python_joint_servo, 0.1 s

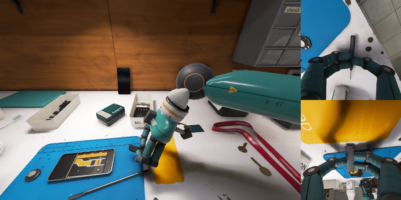R joints 54 33 -56 98 -112 67 61, 405 24 769, -4 49 -87, -100 -4 2, 12, tips 0 -17 129, 12 13 130, -12 13 131. L joints 55 91 -83 124 -113 52 -166, 298 374 756, 2 -1 -100, -76 65 -2, 2, tips 0 12 130, 12 -8 131, -12 -8 131. Torso joints 470. Base. Head -1 29. Camera 199 -1 1048, 88 -1 -48, -1 -100 0
right.servo_j([0.943, 0.576, -0.972, 1.710, -1.958, 1.175, 1.058])
right.gripper.move(0.012)
right.move_thumb(0.000, -0.017, 0.129)
right.move_index(0.012, 0.013, 0.130)
right.move_middle(-0.012, 0.013, 0.131)
left.servo_j([0.954, 1.590, -1.440, 2.166, -1.972, 0.914, -2.892])
left.gripper.move(0.002)
left.move_thumb(0.000, 0.012, 0.130)
left.move_index(0.012, -0.008, 0.131)
left.move_middle(-0.012, -0.008, 0.131)
torso.move(0.470)
base.move(0.000, 0.000, 0.000)
head.move(-0.010, 0.498)

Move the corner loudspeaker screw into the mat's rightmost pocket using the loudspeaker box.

right.servo_j([0.941, 0.573, -0.975, 1.704, -1.961, 1.171, 1.054])
right.gripper.move(0.000)
right.move_thumb(0.000, -0.015, 0.128)
right.move_index(0.012, 0.011, 0.129)
right.move_middle(-0.012, 0.011, 0.129)
left.gripper.move(0.000)
left.move_thumb(0.000, 0.007, 0.127)
left.move_index(0.012, -0.004, 0.128)
left.move_middle(-0.012, -0.003, 0.129)
head.move(-0.010, 0.495)
